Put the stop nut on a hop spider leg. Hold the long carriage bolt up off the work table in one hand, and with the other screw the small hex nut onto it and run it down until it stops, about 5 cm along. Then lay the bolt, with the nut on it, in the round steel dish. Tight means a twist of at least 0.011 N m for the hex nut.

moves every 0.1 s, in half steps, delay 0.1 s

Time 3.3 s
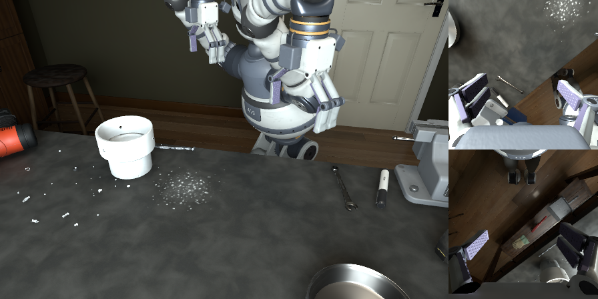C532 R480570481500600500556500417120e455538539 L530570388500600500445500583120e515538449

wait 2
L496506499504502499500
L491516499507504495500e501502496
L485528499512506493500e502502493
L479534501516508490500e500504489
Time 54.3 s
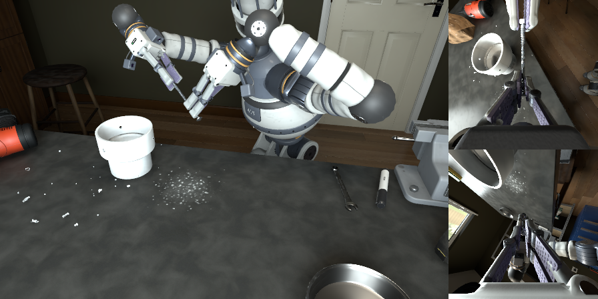C532 R461572439557549434561528574009e431572538 L478582422438578507555536575005e570570403

R500500500572564418500
R500500500572562416500
R501502502574564416500
R501500502572562416500e507476512
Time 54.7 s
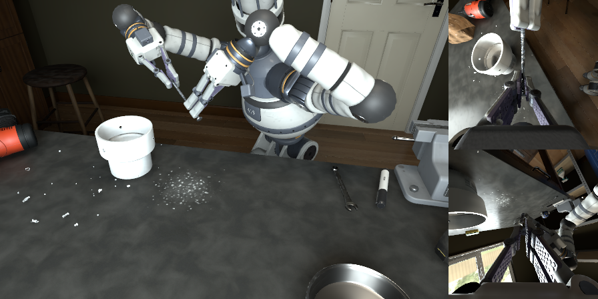C532 R461572439557549434582462543008e431568540 L478582422438578507555536575005e571570403

R501500502574564416500
R500500500574564416500
R500500500574564418500e513470506
R500500500572564416500
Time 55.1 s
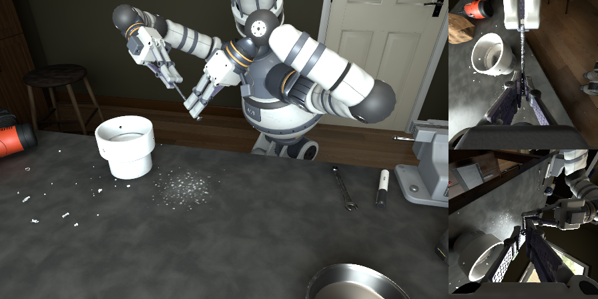C532 R462572439557550434549415478008e433563542 L478582422438578507555536575005e571570403

R501500502572564416500
R501500502572562416500
R502498499574562416500
R502498499572562418500e518472502
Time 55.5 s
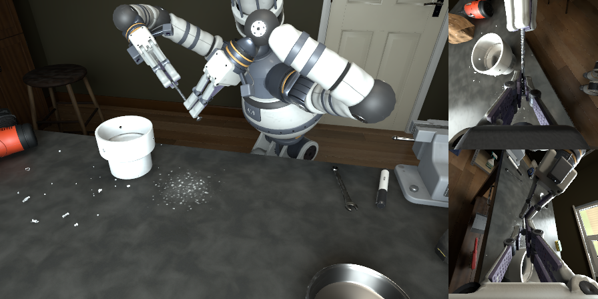C532 R462572440557549435471438427008e437555543 L478582422438578507555536575005e570570403

R500498500572564418500
R500500500572564418500
R500500500572564416500
R500498500574564416512
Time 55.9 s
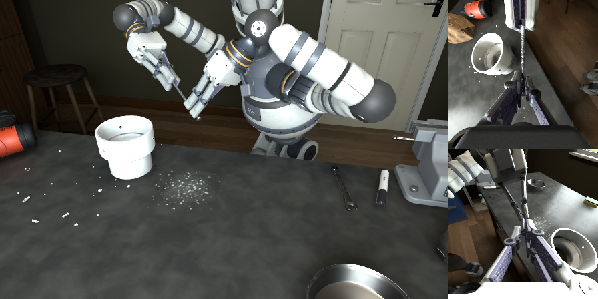C532 R462572439557549434422508438008e441549544 L478582422438578507555536575005e571570403

R500498500574564418500
R500498500568560424500e524476496
R500500500544538450500
R500500500518516479500
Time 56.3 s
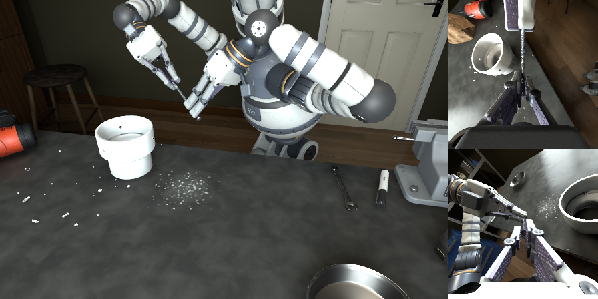C532 R462572439557549434426566485016e445545543 L478582422438578507555536575005e570570403

hold
R500500500501500502500
hold
hold
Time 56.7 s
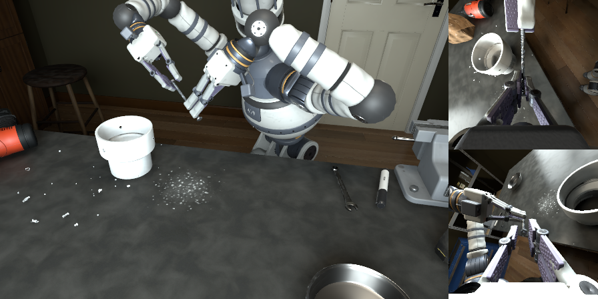C532 R462572439557550434427567488020e446544543 L478582422438578507555537575005e570570403

hold
R502500499471476532500
R502500499443450566500
R501502502430438581500
R498502501428436584500
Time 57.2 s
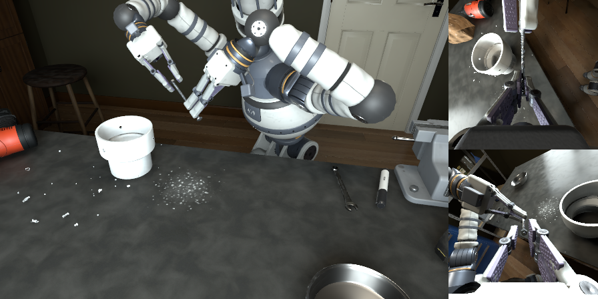C532 R462572439557550434418538458020e443547543 L478582422438578507555537575005e570570403

R498500501426436584500
R498500501428438584500e473534501
R498502501426436584500
R500502500428436584500
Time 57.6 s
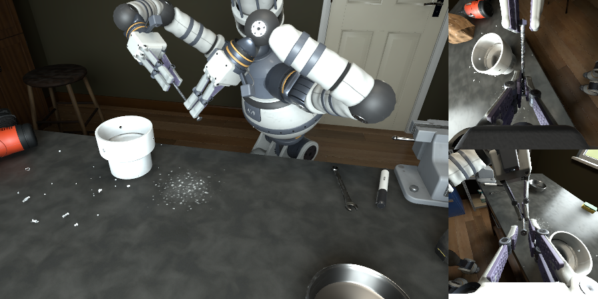C532 R462572440557550434439472426020e439552544 L478582422438578507555537575005e570570403

R500500500428436584500
R500500500428436584500
R498500501428436584500
R499500498426436584500e484534491
